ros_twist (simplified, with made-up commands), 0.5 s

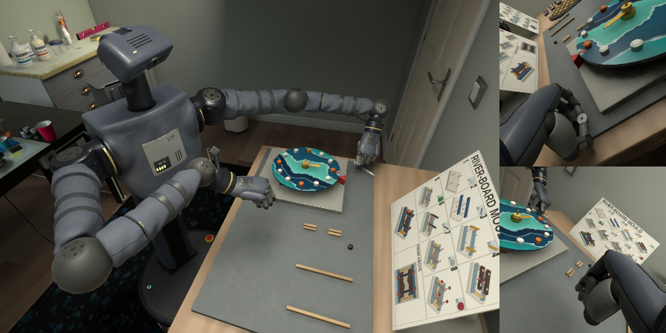R 432 111 132, 15 26 -95, 68 67 29, 0, tips 21 44 80, 17 47 124, 6 44 74, -10 40 66, -22 39 60. L 497 575 17, -10 -4 -99, -40 92 0, 5, tips 18 -33 106, 18 -61 108, 6 -44 63, -10 -42 57, -22 -41 51. Base. Camera 816 -305 742, -56 53 -64, 72 69 -5

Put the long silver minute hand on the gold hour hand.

right_twist: {linear: {x: 0.000, y: 0.000, z: 0.000}, angular: {x: 0.00, y: 0.00, z: 0.00}}
right_gripper: {position: 0.000}
right_thumb: {thumb_x: 0.000, thumb_y: 0.000, thumb_z: 0.000}
right_index: {index_x: 0.000, index_y: 0.000, index_z: 0.000}
right_middle: {middle_x: 0.000, middle_y: 0.000, middle_z: 0.000}
right_ring: {ring_x: 0.000, ring_y: 0.000, ring_z: 0.000}
right_little: {little_x: 0.000, little_y: 0.000, little_z: 0.000}
left_twist: {linear: {x: -0.039, y: -0.064, z: 0.115}, angular: {x: 0.00, y: 0.00, z: 0.39}}
left_gripper: {position: 0.000}
left_thumb: {thumb_x: 0.000, thumb_y: 0.000, thumb_z: 0.000}
left_index: {index_x: 0.000, index_y: 0.002, index_z: -0.001}
left_middle: {middle_x: 0.000, middle_y: 0.000, middle_z: 0.000}
left_ring: {ring_x: -0.002, ring_y: -0.001, ring_z: -0.002}
left_little: {little_x: 0.000, little_y: 0.000, little_z: 0.000}
cmd_vel: {linear: {x: 0.000, y: 0.000}, angular: {z: 0.000}}
